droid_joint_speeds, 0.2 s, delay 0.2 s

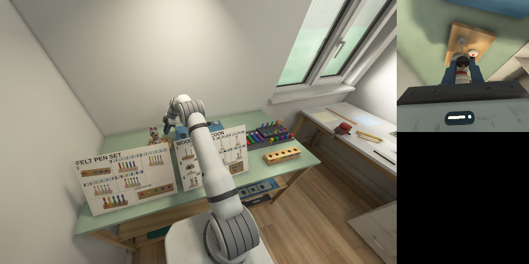R joints -2 60 59 29 69 68, 745 131 109, -10 45 -89, -98 -20 1, 26. Torso joints 538. Base. Camera 3 124 755, 70 -23 -68, -31 -95 0

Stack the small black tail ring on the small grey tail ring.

[0.00, 0.11, 0.02, 0.02, -0.14, -0.09, 0.84, 0.000, 0.000, 0.000, 0.00]
